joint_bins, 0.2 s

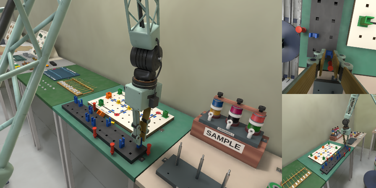R joints -13 27 134 0 19 103, 552 120 55, 0 0 -100, 100 0 0, 21. Torso joints 57. Base. Camera 103 -249 530, 69 58 -43, 67 -74 7

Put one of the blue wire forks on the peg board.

126 121 122 128 142 130 17 128 128 128 128
